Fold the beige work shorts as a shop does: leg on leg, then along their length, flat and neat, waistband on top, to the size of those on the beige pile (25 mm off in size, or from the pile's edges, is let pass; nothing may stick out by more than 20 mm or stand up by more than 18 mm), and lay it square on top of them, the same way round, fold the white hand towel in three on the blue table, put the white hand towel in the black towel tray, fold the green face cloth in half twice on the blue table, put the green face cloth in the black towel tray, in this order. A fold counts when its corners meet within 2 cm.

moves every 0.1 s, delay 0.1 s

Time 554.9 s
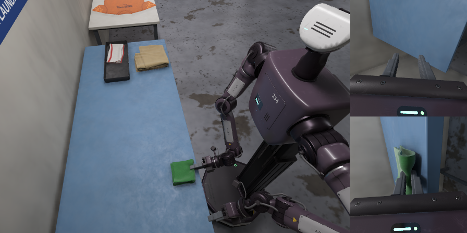C553 R520773363407534488534594504010e566702425 L536723289430571487569571513040e610620247

R500498501e506503506
R501500501e505502505
R500499501500499498500e501501506
R500498501500499498500e499500508
R500498501500499498500e500500507
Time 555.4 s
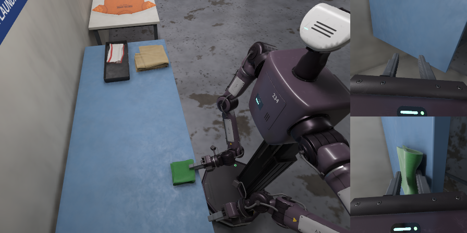C553 R519771363407534488534594504030e568703428 L536723289430571487569571513040e610620247

R501499501500500498500e501500505
R503499501500500497500e502501504
R505499501500500497500e503502506
R515499503500500496500e508503508
R524498504501500494500e512504510
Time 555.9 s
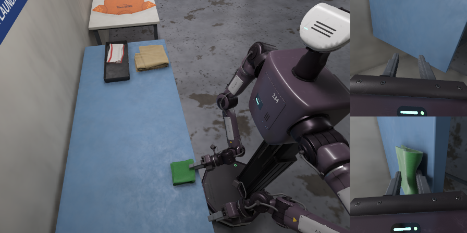C553 R520771363409539488539592505030e569703432 L536723289430571487569571513040e610620247

R528496505501500493500e512503512
R526493505501500492505e514503514
R519487503501500490500e511501516
R510483502501500490500e505500515
R503487502501500494500e502500508
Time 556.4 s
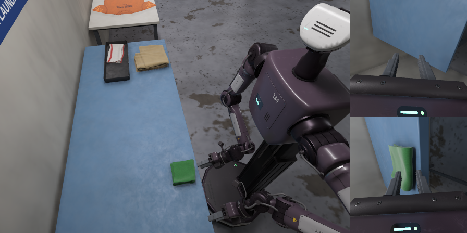C553 R533767365416553488553585506030e576705440 L536722289430571487569571513040e610620247

hold
hold
hold
hold
hold
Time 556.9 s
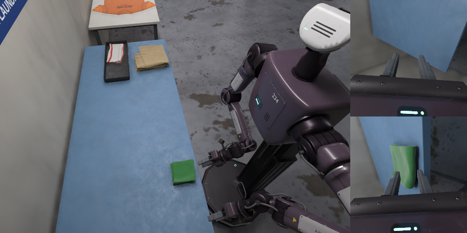C553 R533764365419558489557582507035e576705442 L536723289430571487569571513040e610620247

R500498501500500498500
R498496501501500495503e501499505
R496494501501500493500e502499507
R496493501501500493504e502499507
R496492501501500492500e504500507
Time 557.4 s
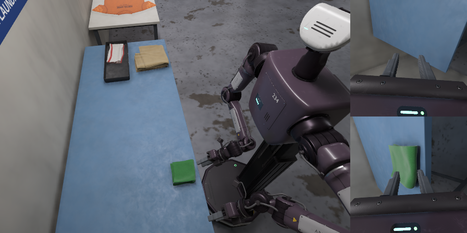C553 R532762365424564490563577508039e577704444 L536723289430571487569571513040e610620247

R495492500501500490503e505500506
R493493501501500489500e501499505
R492494501502500489500
R492495500502499488500
R492496499501499487504
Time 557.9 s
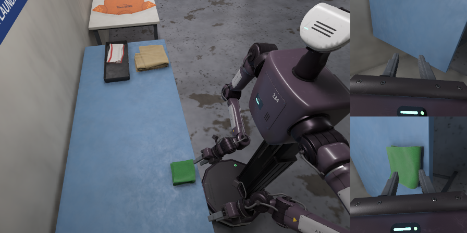C553 R528759365438578492577562511042e577704447 L536723289430571487569571513040e610620247

R491498500501500487500
R491500500502500487500
R491501500502500487500
R490501500502500487504
R490501500502500488500
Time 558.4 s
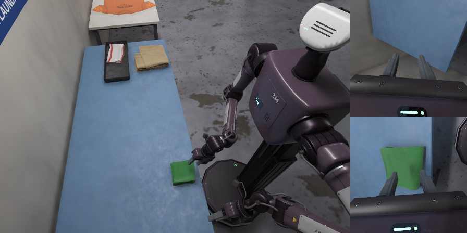C553 R523759364460591495591540513050e580705446 L536723289430571487569571513040e610620247

R490501500501500488500
R490502500501499488500
R490501500501499488504
R490501500502500489500
R491501500502500490500
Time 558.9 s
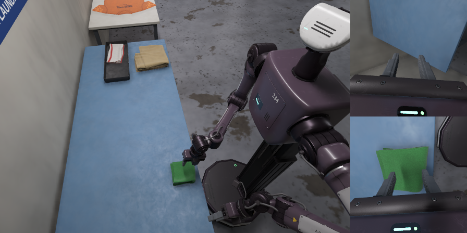C553 R516760364483598497597518514054e584706433 L536723289430571487569571513040e610620247

R492502500501500491500
R492501499501500492500
R494501500501500494500
R495501500500500495500
R498500500500500497500
